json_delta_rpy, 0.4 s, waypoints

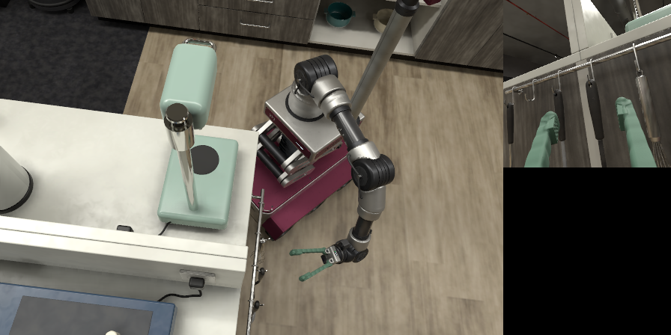R 471 450 128, 88 -30 37, -34 -94 4, 70. Camera 844 520 1412, -33 -31 -89, -78 63 7

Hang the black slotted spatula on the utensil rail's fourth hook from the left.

{"arm": {"position": {"x": -6.1, "y": 2.2, "z": 2.0}, "rotation": {"roll": 0.8, "pitch": 1.5, "yaw": -0.1}}}
